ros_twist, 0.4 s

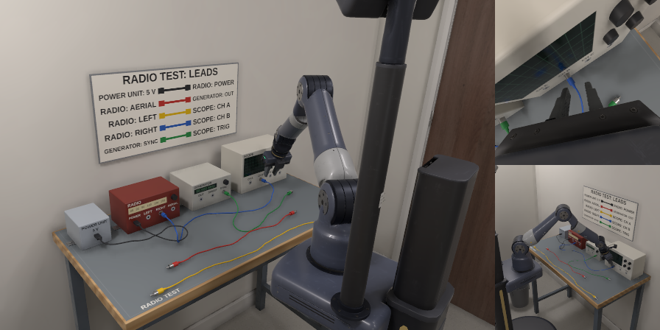R 579 -384 87, 42 -20 -89, -43 -90 0, 31. Base. Camera -333 875 744, 59 -72 -37, -76 -65 4

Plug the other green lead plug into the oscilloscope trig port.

twist: {linear: {x: -0.063, y: -0.026, z: 0.030}, angular: {x: -0.02, y: -0.01, z: -0.70}}
gripper: {position: 0.031}
cmd_vel: {linear: {x: 0.000, y: 0.000}, angular: {z: 0.000}}
